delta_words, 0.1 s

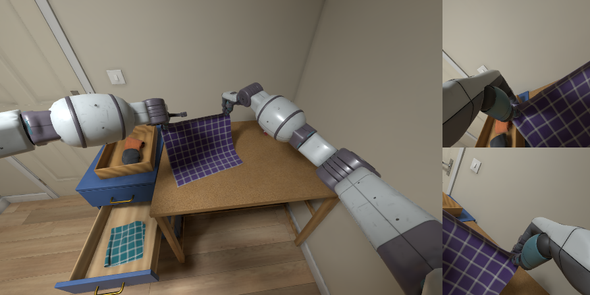R 27 468 837, -15 94 31, -41 -34 85, 0, tips 19 50 153, 29 63 155, 6 60 154. L -275 458 691, -12 94 31, 33 33 -88, 0, tips 18 -50 154, 26 -63 155, 6 -63 156. Base. Head -7 41. Camera 1506, 0 66 75, 100 0 0

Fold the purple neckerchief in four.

R left 9 down 19 away 17 tipaway 0 open 1t505526489i499480492m501491496 L left 9 down 20 away 17 tipaway 0t507470488i503519492m501511494 B500500500
